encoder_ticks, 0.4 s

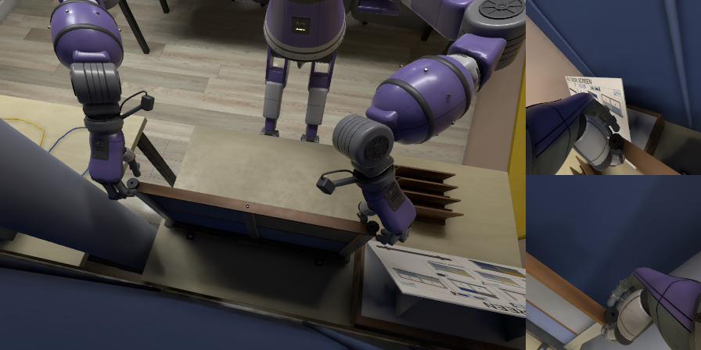R joints 124 57 -103 89 75 -57 37, 606 -294 1069, 0 0 -100, 100 3 0, 28, tips 15 25 124, 23 68 125, 6 68 125, -10 41 65. L joints 126 32 -109 82 68 -91 106, 611 228 1069, 1 -1 -100, -54 -84 0, 29, tips 15 -25 124, 23 -69 125, 6 -69 125, -10 -40 66. Torso joints 470. Base. Camera 799 63 1657, -40 -12 -91, -20 98 -4
3454,2693,876,3066,2905,1403,2472,28,15,25,124,23,68,125,6,68,125,-10,41,65,3479,2417,813,2978,2822,1015,3255,29,15,-25,124,23,-69,125,6,-69,125,-10,-40,66,470,0,0,2048

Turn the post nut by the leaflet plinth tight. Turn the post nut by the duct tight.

3391,2691,955,2926,3214,1429,1881,28,15,25,124,24,68,125,6,69,125,-10,41,66,3420,2243,837,2644,2927,813,3495,28,15,-25,124,23,-69,125,6,-69,125,-10,-41,65,471,0,0,2048
